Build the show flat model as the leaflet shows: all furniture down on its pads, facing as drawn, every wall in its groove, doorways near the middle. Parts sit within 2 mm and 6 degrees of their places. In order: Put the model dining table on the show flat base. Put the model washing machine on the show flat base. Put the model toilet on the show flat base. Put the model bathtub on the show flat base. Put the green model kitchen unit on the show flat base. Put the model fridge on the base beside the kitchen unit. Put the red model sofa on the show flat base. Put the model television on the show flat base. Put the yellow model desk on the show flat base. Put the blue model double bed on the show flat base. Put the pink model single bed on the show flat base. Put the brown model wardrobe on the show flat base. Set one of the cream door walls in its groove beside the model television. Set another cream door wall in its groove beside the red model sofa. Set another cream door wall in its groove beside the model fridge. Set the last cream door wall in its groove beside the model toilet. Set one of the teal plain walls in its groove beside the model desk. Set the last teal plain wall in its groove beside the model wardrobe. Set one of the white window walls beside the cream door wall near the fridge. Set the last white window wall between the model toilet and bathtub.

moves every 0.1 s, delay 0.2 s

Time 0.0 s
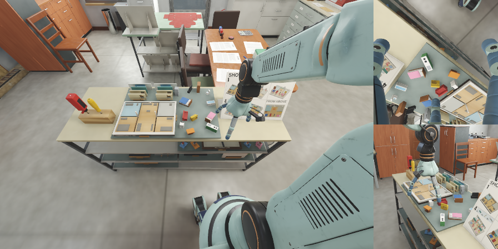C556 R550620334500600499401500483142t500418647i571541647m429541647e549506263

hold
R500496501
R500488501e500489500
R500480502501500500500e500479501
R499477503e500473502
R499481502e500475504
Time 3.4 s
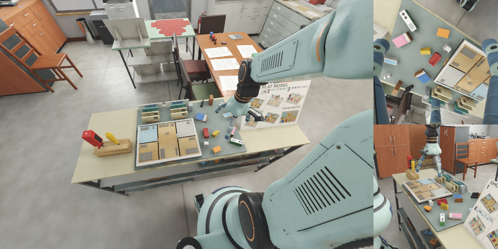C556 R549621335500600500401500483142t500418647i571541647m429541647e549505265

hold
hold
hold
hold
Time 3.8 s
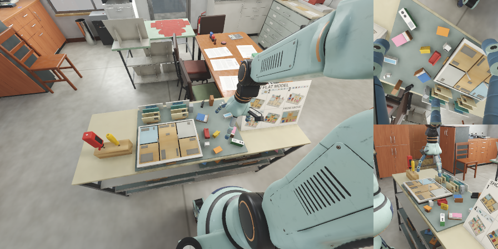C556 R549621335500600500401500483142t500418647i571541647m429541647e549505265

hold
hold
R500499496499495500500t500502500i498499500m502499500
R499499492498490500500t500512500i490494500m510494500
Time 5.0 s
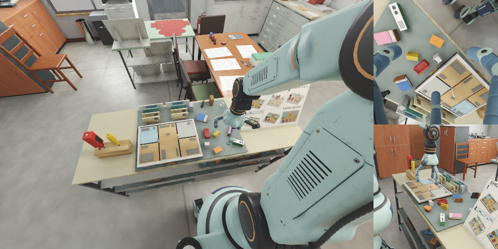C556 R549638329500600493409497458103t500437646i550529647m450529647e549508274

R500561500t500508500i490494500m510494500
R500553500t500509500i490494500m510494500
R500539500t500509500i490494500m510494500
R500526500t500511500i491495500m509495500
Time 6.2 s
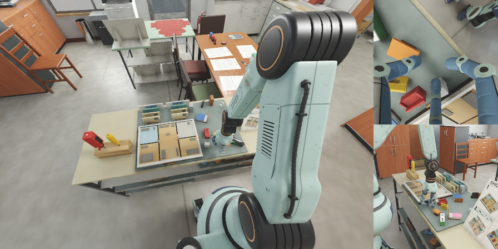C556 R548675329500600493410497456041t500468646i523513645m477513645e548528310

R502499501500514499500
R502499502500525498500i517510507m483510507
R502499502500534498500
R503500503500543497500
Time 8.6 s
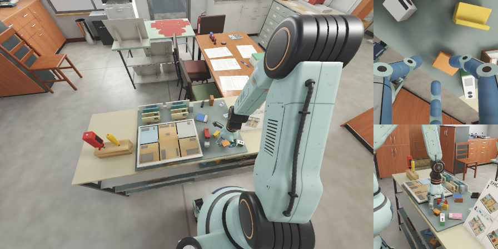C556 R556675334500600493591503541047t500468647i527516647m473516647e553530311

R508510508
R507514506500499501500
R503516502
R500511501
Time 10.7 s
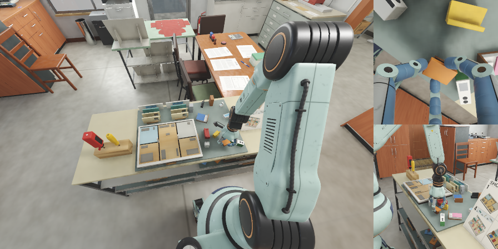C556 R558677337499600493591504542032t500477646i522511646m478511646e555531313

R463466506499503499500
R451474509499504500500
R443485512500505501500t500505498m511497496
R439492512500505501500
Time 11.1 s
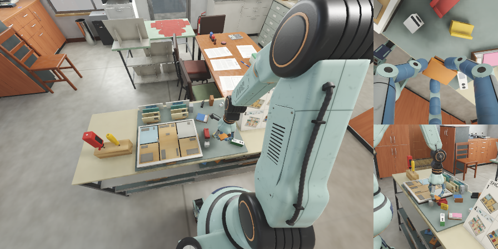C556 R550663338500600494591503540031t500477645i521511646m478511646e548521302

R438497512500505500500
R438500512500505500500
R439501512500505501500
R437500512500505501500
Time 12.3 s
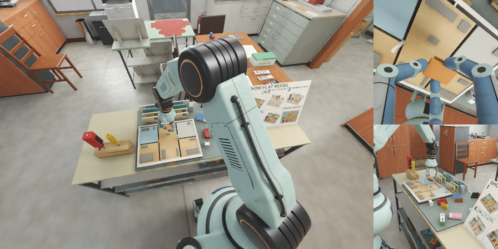C556 R472663353500600493598501520031t500478645i522511646m478511646e510539308

R498516501
hold
hold
R501500500
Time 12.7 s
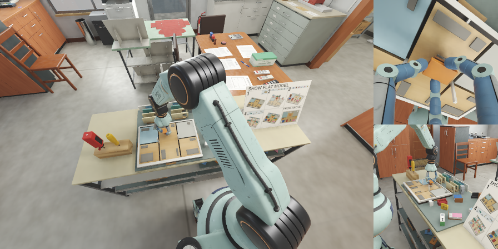C556 R466673354500600494598502518031t500478645i522511646m478511646e505547311

Ri489497496m511497496
hold
R500501500
R500503500501500500500
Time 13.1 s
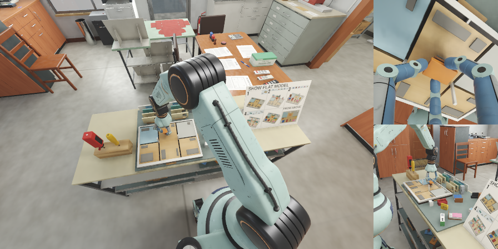C556 R466674354499600494598502518031t500478645i522511646m478512646e505547311

R501504500502500500500
R502505499502500500500
R501505499502501500500
R500505500
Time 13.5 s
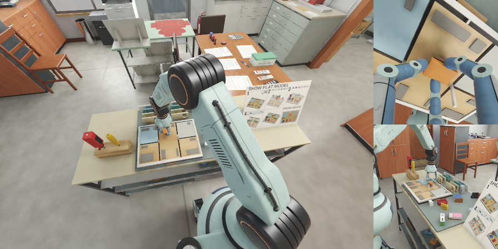C556 R467675354499600496598502518031t500478645i521512646m478512646e505547311

R500505500
R501506500
R501505500
hold
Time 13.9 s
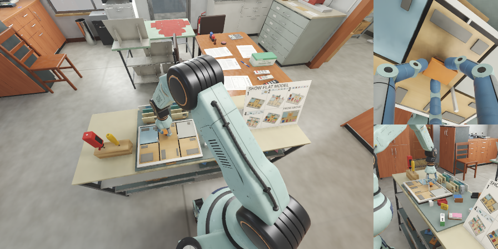C556 R467677354499600497598501518031t500478645i521512646m478512646e504548312

hold
R500500500
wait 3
Rt500503499i491498497m509498497
R500501500t500501500i497499499m503499499
R500502500t500499500i501500500m499501500
Rt500497500i503502500m497502500
Rt500496500i503502500m497502500
hold
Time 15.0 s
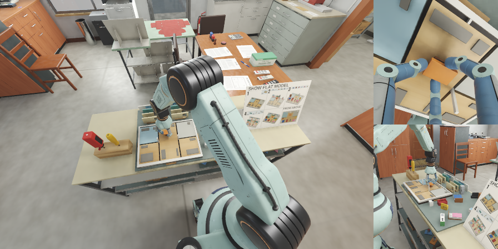C556 R467678354499600497598501518033t500477646i522512646m478512646e504549312

Rt500498500
Rt500498500i501501500m499501500
Rt500497500
Rt500497501
R500498500i500501500
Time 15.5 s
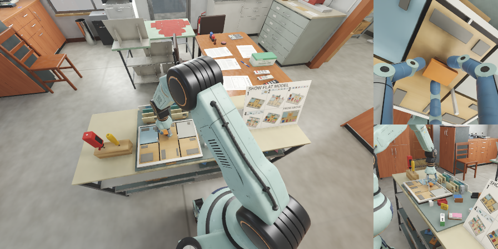C556 R467678354499600497598501518040t500473646i525514646m475514646e504549312

R501492500500499500500
R502484500500498500500m500501500
R506476498500492500500
R512472496500484500500
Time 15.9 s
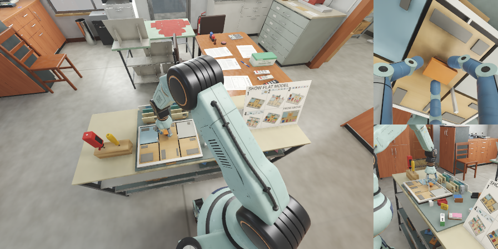C556 R467677354499600497598501518043t500470646i526515646m474514646e504548311

R522475494500471501500
R531481492499460501500
R536490491499453500500
R538496490499449501500
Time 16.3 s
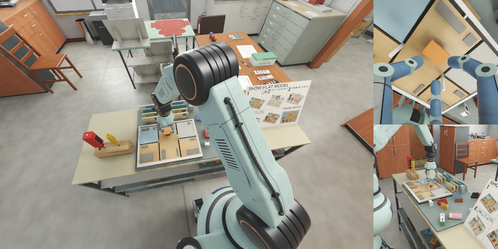C556 R471667353499600497593502536044t500470646i526515646m474515646e510539307

R539499490499448501500
R540500490499448501500
R539501490499449501500
R539501490499448501500
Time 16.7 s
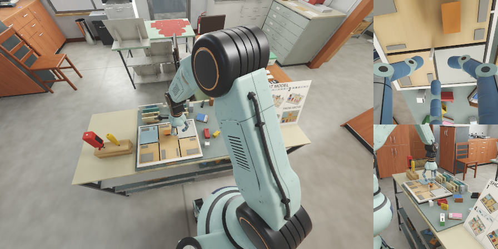C556 R489663348500600496538504592044t500470646i526515646m474515646e519531305

R538500490499449502500
R539500490499448502500
R540501489499447501500
R538502490499449501500
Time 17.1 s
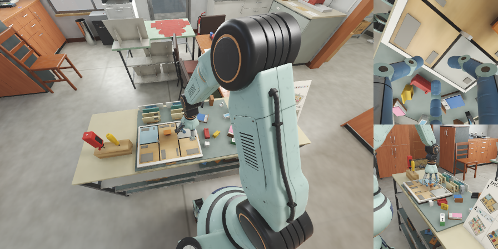C556 R506663344500600495463505593044t500470646i526515646m474515646e527527304

R536506491499451502500
R535511492499453502500
R528518493499462501500
R519523494499473500500
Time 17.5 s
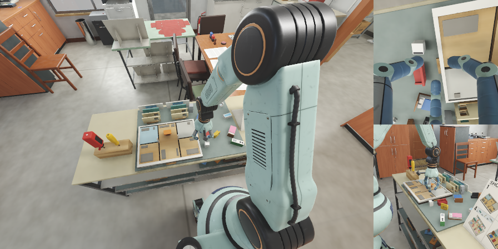C556 R523664339501600494408503540044t500470646i526515646m474515646e535524304

R510523497499485500500
R504520499500494500500
R501512500
hold
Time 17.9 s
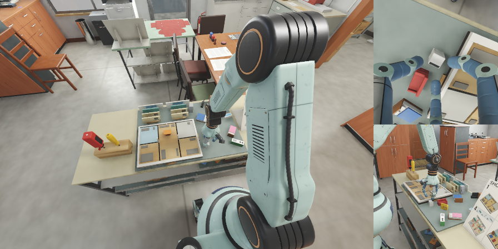C556 R532673337502600493400502498044t500470646i526515646m474515646e538529310

hold
R499506499500501500500
R498513499t500504499i496497499m504497499
R499514499500501500500t500501500i501500500m499500500
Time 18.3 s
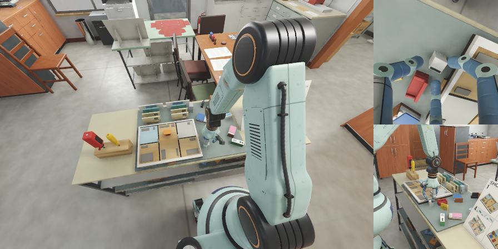C556 R532676337502600493400502497044t500470646i526515646m474515646e537531312

R499512500t500503499i496498499m504498499
R500507500t500499501i501501501m499500501
Rm500500501
hold
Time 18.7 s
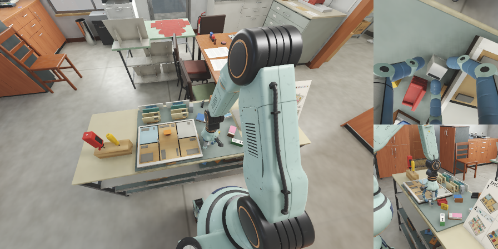C556 R532682336502600493400502498040t500472646i524514646m475514646e536535315

hold
Rt500507500i495497500m505497500
Rt500513500i489494500m511494500
Rt500513500i489494500m511494500
Rt500504498i496497498m505497498
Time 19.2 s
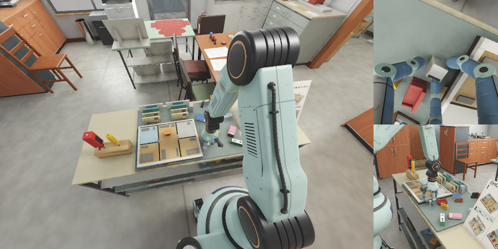C556 R532682336502600493400502499036t500474647i523513647m477513647e536536316

Rt500503497i493496495m507497495
Rt500506495i488494493m512494493
R500499500t500506497i489496495m511495495
R499492501500501500500
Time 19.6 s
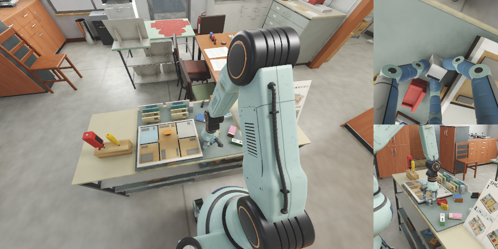C556 R532682336502600493400502499025t500481646i519509646m481510646e536536316

R498485502500505499500
R495480506501515499500
R492480511502525499500
R487484517502537499500
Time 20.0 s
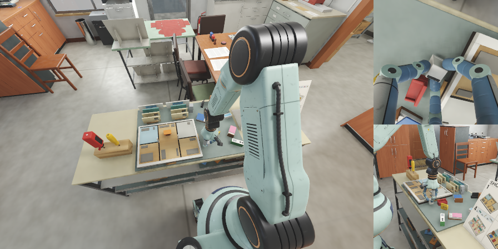C556 R531678337502600493400503505024t500482645i519510646m481509646e536533313

R483490522502547498500
R482496524503551498500
R482498524503553499500
R483499523503552500500
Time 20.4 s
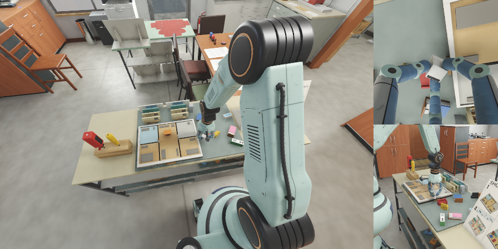C556 R525672346502600496420504560024t500482645i519510646m481509646e535530310

R483500523504552500500
R482500523504552500500
R482500523503552501500
R483500523503552502500
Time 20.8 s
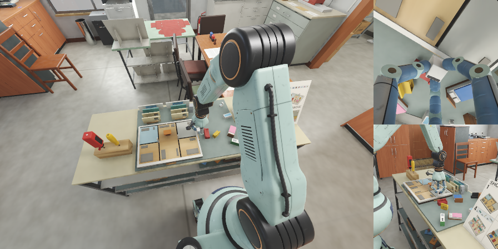C556 R518672355501600499478501597024t500482645i519510646m481509646e531533312

R483500523503552502500
R482500523503552503500
R482500523503551503500
R485502520503545503500
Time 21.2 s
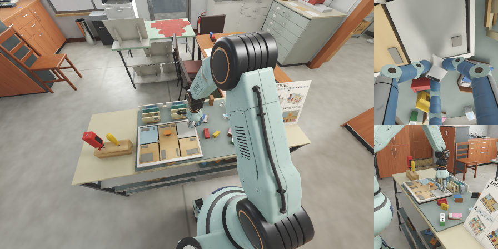C556 R510672365501600503554497584024t500482645i519510646m481509646e527538315

R487503517503539503500
R491504511502526502500
R495505507501516501500t500504498i489497495m511496495
R498504504
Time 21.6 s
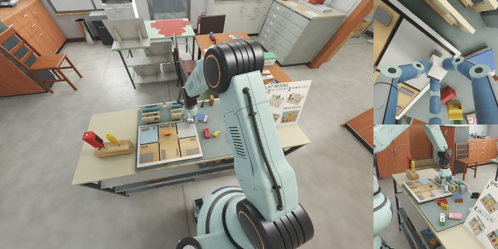C556 R503673375500600506596498526024t500482645i519510646m481509646e524542318

hold
R500500500
hold
hold
R500502500499501500500
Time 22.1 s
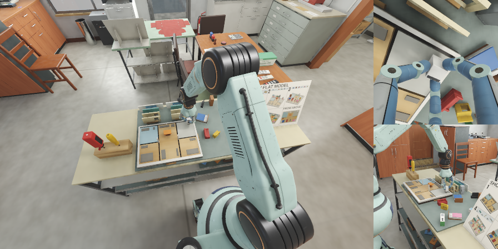C556 R502674376500600507598498517024t500482645i518510646m481509646e523544319

R501505500498501500500
R501506500497501500500
R501505500
R500505500
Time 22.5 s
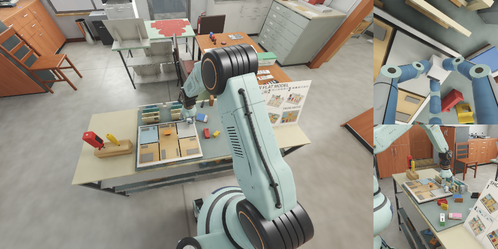C556 R502675376500600505599499516024t500482645i518510646m481509646e523545320

R500505500
R500505500
R500504500t500504499i489497496m512496495
hold
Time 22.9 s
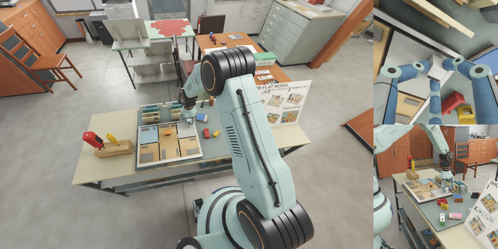C556 R503678376500600504599499516024t500482645i518510646m481509646e523547321

Rm512497495
hold
R500500500
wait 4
R500501500t500502499i495499498m506498498
R500502500t500499500i501500500m499500500
Rt500497500i502501500m498501500
Rt500495500i504502500m496502500
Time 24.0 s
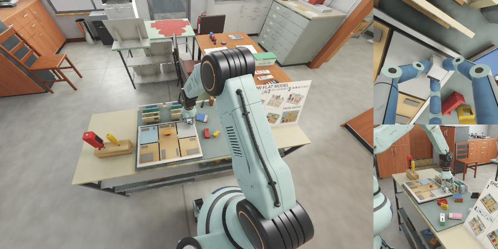C556 R503678376500600504599499516024t500482645i519510646m481510646e523548321

hold
Rt500498500i502502500
Rt500497500i500501500m500501500
Rt500497501m500501501
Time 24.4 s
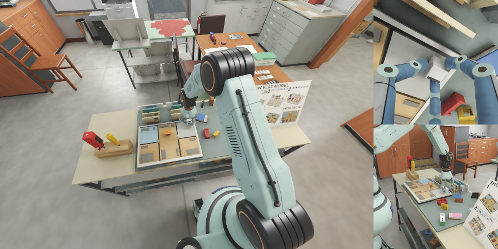C556 R503678376500600504599499516033t500477645i523512646m477511646e523548321

Ri500501501
Rt500498501m500501501
Rm500501500
hold
R500495500
R501488500
R506481503500499499500
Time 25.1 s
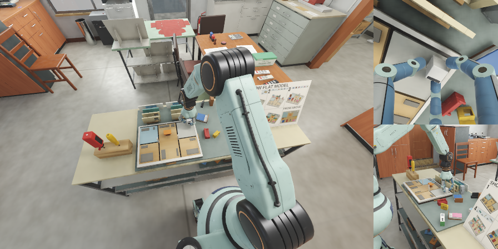C556 R503678376500600504599499516036t500474647i523513647m477513647e523548321

R513476509500497499500
R525477518499495500500
R537481527499494500500
R545488532499492500500
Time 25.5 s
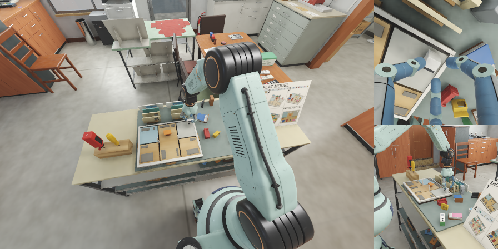C556 R505671378501600504598498518037t500474647i523513647m477513647e526543319

R548493534499491500500
R550497535499491499500
R549499535499492499500
R549501535499492499500
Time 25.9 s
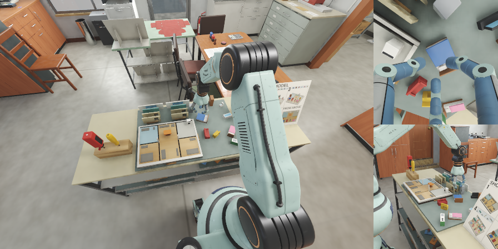C556 R521665389500600502596499528037t500474647i523513647m477513647e536545323

R550502536499491499500
R549505535500491500500
R548510535500492500500
R540517529500493499500
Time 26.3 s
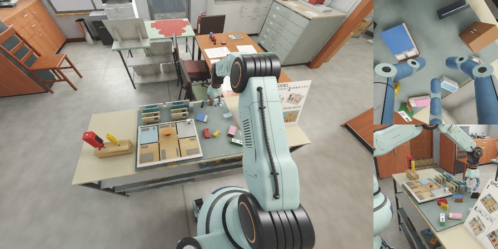C556 R543665404501600500592499540037t500474647i523513647m477513647e547557331

R528523520500495499500
R517523513501497500500
R507520506
R502513502
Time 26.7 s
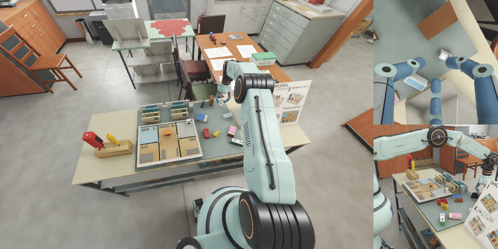C556 R561670417501600499587500550037t500474647i523513647m477513647e556577338

hold
hold
R500502500t500501500i498499500m501499500
R500510500500498500500t500502499i497498499m503498499
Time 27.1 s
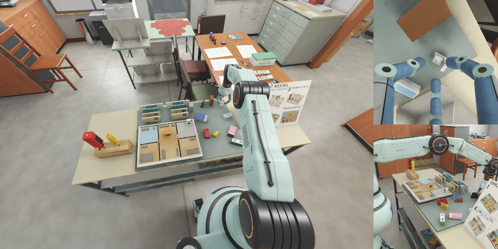C556 R564677420500600500586500552037t500474647i523513647m477513647e557583339

R499518501500497500500t500505498i493496497m507496497
R499520501t500501500i498499499m502499499
R500518500t500503499i495497498m504498498
R500510500t500500502i501501502m499501502
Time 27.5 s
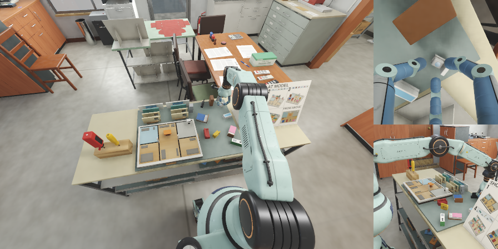C556 R564681420500600500584500554031t500476646i520511646m480512646e557587339

Rt500501500i499499500m501499500
Rt500500501i502502502m498501502
hold
Rt500504501i497498501m503499501
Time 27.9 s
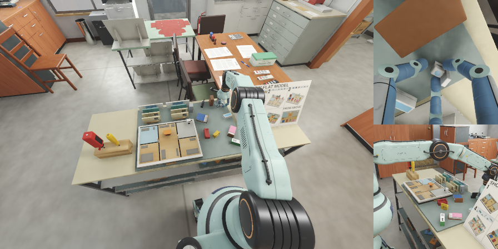C556 R564686420500600500584500554027t500477646i518510646m482511646e557591340

Rt500505500m504498500
Rt500505500i495497500m505497500
Rt500506500i495497500m505497500
Rt500505500i495497500m504497500
Rt500505500i499500500m501500500
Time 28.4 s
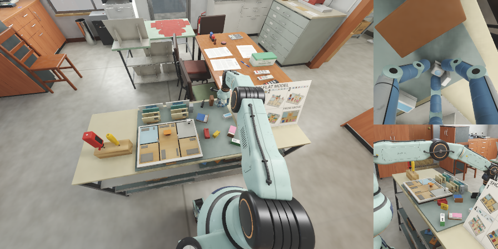C556 R564686420500600500584500554022t500481647i516509647m484510647e557590340

Rt500501499i497499498m503499498
Rt500504498i492496496m507496496
Rt500506496i488493493m512494494
Rt500508496i486493493m513493494
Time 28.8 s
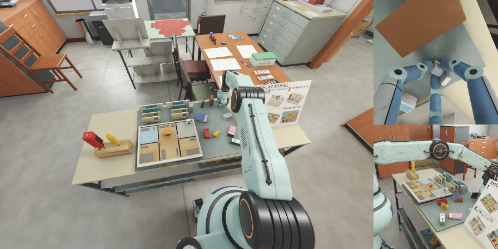C556 R564686420500600500584500554016t500486647i515508648m485508647e557590340

R500499500
R500492500t500505498i487496494m513496494
R499484499i487497494
R495473497500498500500
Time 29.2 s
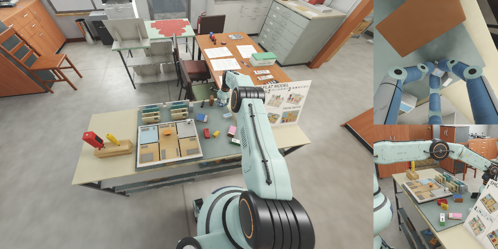C556 R564686420500600500584500554011t500489645i513505646m486506646e557590340

R489465495500496500500
R477463489500493500500
R465469483499491500500
R453478478499487499500
